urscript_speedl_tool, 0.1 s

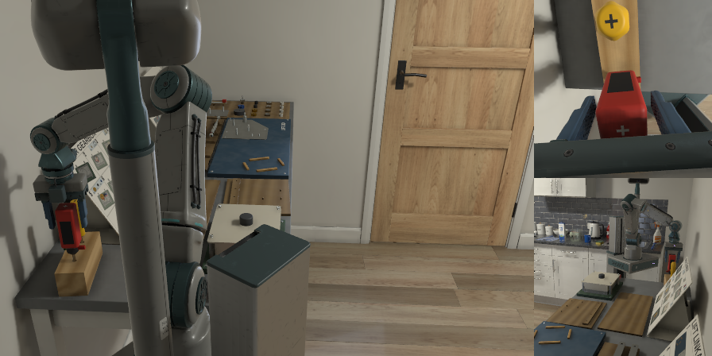R -477 660 1111, 1 100 0, 100 -1 9, 64. Base. Camera 842, 0 44 90, 100 -1 0

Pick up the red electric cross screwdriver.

speedl(in_tool([0.000, 0.000, 0.004, 0.00, 0.00, 0.00]), a=5)
rq_move(198)
set_base([0.000, 0.000, 0.00])
